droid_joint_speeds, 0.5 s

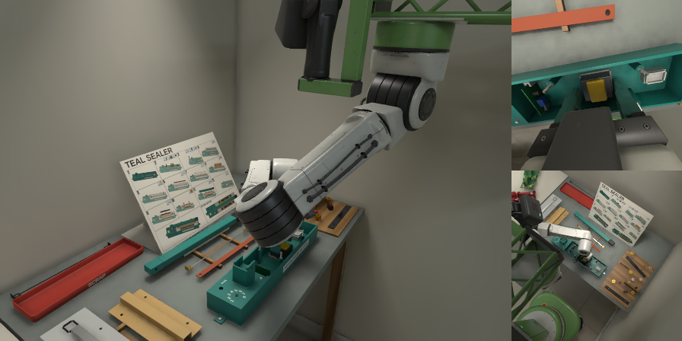R joints -72 64 118 126 -54 -85 -62, 581 -3 50, -1 0 -100, 0 -100 0, 64. Torso joints 482. Base. Camera 208 762 617, 49 -79 -37, -84 -54 3

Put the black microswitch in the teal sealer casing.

[0.47, 0.01, -0.35, 0.20, -0.22, -0.32, -0.21, 0.72, -0.002, 0.000, 0.000, 0.000]
